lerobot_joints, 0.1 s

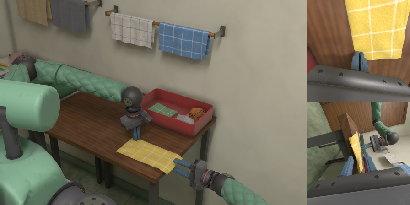R joints 85 68 -107 118 8 41 -28, 628 -175 3, -1 100 -1, -1 1 100, 34. L joints 101 38 -100 117 -89 80 148, 679 64 15, 8 -3 -100, -94 34 -9, 2. Torso joints 455. Camera -357 -710 903, 73 48 -48, 56 -83 2
{"right_j1.pos": 84.8, "right_j2.pos": 68.1, "right_j3.pos": -106.8, "right_j4.pos": 117.8, "right_j5.pos": 8.3, "right_j6.pos": 41.5, "right_j7.pos": -28.0, "right_grip.pos": 31, "left_j1.pos": 100.7, "left_j2.pos": 38.3, "left_j3.pos": -99.9, "left_j4.pos": 117.0, "left_j5.pos": -88.7, "left_j6.pos": 80.4, "left_j7.pos": 148.2, "left_grip.pos": 2, "t1.pos": 455.5}

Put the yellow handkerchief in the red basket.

{"right_j1.pos": 84.6, "right_j2.pos": 67.7, "right_j3.pos": -106.6, "right_j4.pos": 118.0, "right_j5.pos": 8.5, "right_j6.pos": 40.9, "right_j7.pos": -28.1, "right_grip.pos": 31, "left_j1.pos": 100.7, "left_j2.pos": 38.4, "left_j3.pos": -99.9, "left_j4.pos": 117.0, "left_j5.pos": -88.7, "left_j6.pos": 80.3, "left_j7.pos": 148.2, "left_grip.pos": 6, "t1.pos": 455.4}
